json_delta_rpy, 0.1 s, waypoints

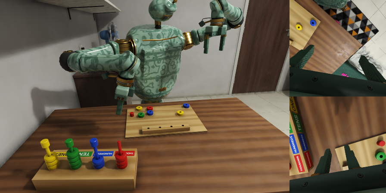R 398 -401 138, -13 -24 -96, -86 51 -1, 32. L 383 173 321, 0 1 -100, -1 100 1, 110. Camera 996 -588 477, -81 42 -42, 48 87 -5

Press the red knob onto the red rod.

{"right": {"position": {"x": -77.7, "y": 66.0, "z": -50.0}, "rotation": {"roll": -4.3, "pitch": 3.3, "yaw": -18.8}}, "left": {"position": {"x": -0.5, "y": -0.1, "z": -0.5}, "rotation": {"roll": -0.1, "pitch": 0.0, "yaw": 0.8}}}
